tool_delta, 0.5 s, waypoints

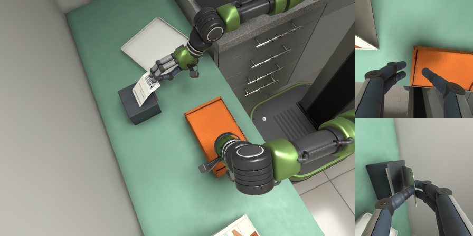R -167 713 450, -88 25 -41, -22 -97 -11, 0, tips 0 -4 144, 12 7 146, -12 6 146. L 45 725 166, 0 100 0, -42 0 91, 31, tips 0 25 145, 12 -24 147, -12 -24 147. Base. Camera 1656, -12 91 39, 99 13 0

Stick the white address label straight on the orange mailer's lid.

R503515495500500500500t500524484i500477488m500479488 L500500500500500500501t500500500i500500500m500500500 B500500500
